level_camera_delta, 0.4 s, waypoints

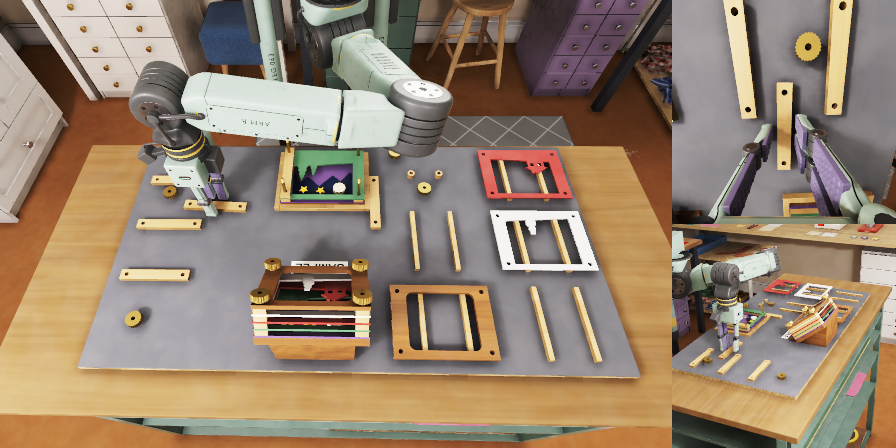R -244 612 436, 0 100 0, 7 0 100, 28. Base. Camera 1508, -2 85 53, 100 2 0

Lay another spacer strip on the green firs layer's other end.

R501504501 B500500500
